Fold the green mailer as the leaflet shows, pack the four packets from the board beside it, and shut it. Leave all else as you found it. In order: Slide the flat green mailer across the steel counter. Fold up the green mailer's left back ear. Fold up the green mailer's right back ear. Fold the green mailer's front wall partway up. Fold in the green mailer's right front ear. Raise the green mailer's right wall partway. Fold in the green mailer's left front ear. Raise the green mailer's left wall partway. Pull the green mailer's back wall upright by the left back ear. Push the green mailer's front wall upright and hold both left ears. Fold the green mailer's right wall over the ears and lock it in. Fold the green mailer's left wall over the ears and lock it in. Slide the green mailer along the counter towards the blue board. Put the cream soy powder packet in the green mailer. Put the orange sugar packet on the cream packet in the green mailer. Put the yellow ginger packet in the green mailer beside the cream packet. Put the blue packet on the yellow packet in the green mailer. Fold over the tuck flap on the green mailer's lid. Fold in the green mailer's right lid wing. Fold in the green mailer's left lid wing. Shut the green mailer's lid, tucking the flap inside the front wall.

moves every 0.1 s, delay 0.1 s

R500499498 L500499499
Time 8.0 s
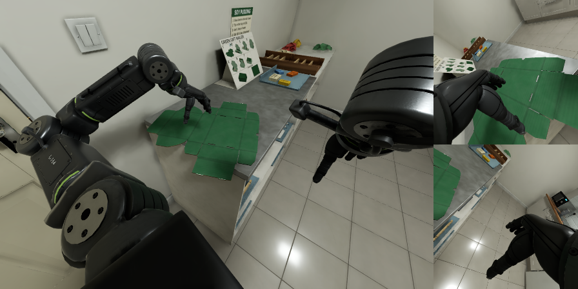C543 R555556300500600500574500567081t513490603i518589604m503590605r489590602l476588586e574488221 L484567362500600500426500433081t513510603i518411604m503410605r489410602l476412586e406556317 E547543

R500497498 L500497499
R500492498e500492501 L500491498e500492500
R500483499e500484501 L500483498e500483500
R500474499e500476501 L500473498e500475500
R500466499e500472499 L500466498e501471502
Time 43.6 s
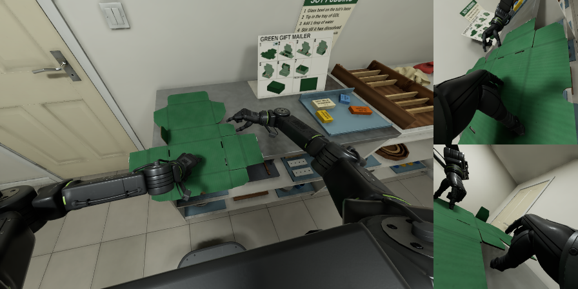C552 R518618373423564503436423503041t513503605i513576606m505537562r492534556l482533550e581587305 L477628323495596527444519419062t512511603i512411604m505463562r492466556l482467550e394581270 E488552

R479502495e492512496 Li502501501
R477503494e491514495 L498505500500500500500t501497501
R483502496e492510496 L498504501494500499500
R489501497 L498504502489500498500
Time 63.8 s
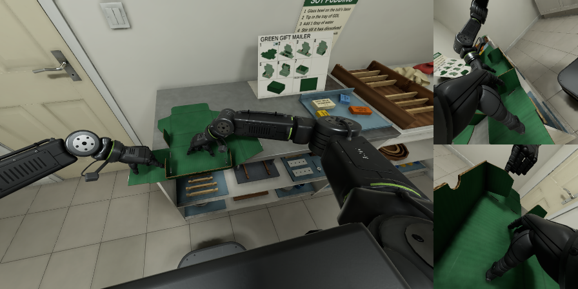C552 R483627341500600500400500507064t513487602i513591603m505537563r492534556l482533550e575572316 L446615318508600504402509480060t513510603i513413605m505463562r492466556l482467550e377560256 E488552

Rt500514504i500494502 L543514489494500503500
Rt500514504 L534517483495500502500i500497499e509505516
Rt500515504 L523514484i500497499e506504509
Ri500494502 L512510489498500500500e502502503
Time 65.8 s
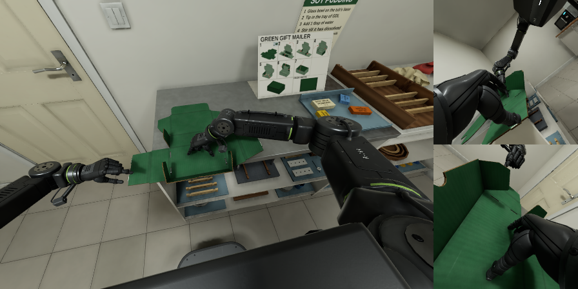C552 R483627341499600500400499507063t513488603i513589604m505537563r492534556l482533550e575572316 L420621311569571514430570486040t513497604i513425606m505463562r492466556l482467550e376575239 E488552

Rt501520504 L530513506500500502500e509521501
Ri501491503 L530480509499500505500
R503512499 L526454511499500508500
Rt501521504 L522444511498500510500
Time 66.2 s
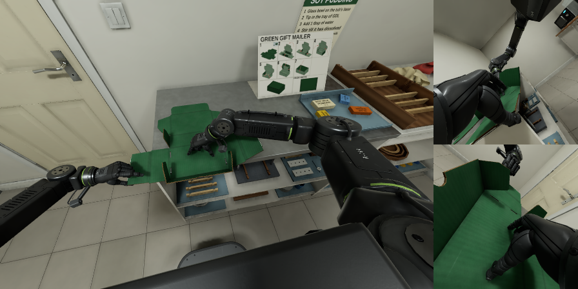C552 R483627341500600500400500507062t513488603i513589604m505537563r492534556l482533550e575572316 L428621313566574513428568485041t513498604i513425606m505463562r492466556l482467550e377578239 E488552

L524445512498500510500
L527449513498500511500
Rt501521504 L532454515498500510500t498499501
Ri500490503 L537459516498500511500
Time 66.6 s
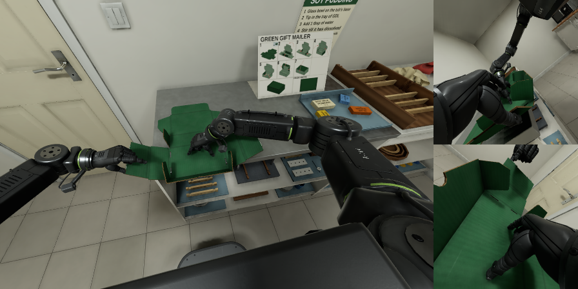C552 R483627341500600500400500507062t513488603i513589604m505537563r492534556l482533550e575572316 L436605317557581512420558484042t513498604i513425606m505463562r492466556l482467550e375571241 E488552

Rt501522504 L542465517498500510500e503489527
L546471517498500510500t499497500e506490533
L549477518498500510500
L552483519498500510500
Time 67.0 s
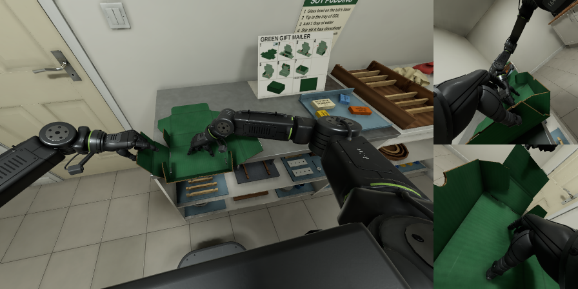C552 R483627341500600500400500507062t513488603i513589604m505537563r492534556l482533550e575572316 L449595322548587509414549483041t513498605i513425606m505463562r492466556l482467550e377568250 E488552

Rt501521504 L539480520499499511500t500502500i500504500
Rt501520504 L515468522501499513500t500503500i500510500
L492465530504498516500i500510500
Rt501519504 L479474543507498519500t500499500i500499500e510474530
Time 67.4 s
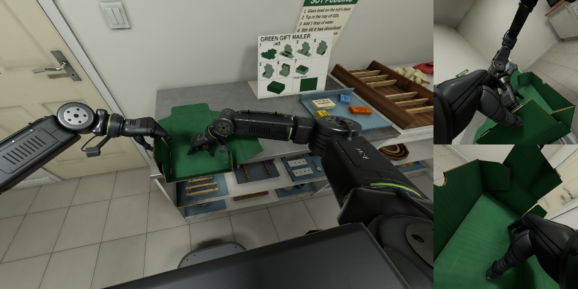C552 R483627341500600500400500507062t513488603i513589604m505537563r492534556l482533550e575572316 L457589327538592509410539482041t513501605i513431606m505463562r492466556l482467550e380566259 E488552

Rt500518504 L477494554510498521500t500491501i500501500m500500499r500500499
Ri501489503 L479514560511497522500t500486500i500506499m500500498r500500498l501500499
Rt501517504 L482530560513497523500t500500499i500501500m500500501r500499500l501500500
Rt500517504 L485543556513496522500t500499499i500504500m500500501r500500501
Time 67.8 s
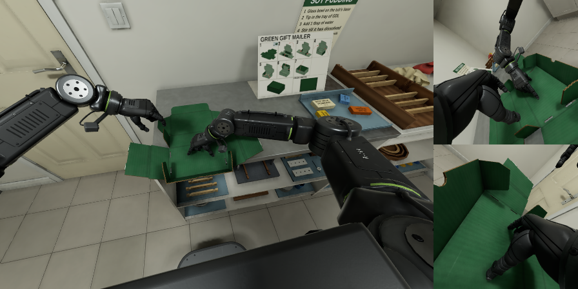C552 R483627341500600500400499507062t513488603i513589604m505537563r492534556l482533550e575572316 L449587343518597518404521483029t513491605i513436605m505463561r492466555l482467549e384560268 E488552

L488551548513496520500t500496500r500500501l500500501
L492555538511497516500t500495500i500506499e517512517
L496548526508498512500t501478497i502522494m500500498r500500498l500500499
Rt500516504 L498532515t500499500i499500500m500500501r499500500l500501500
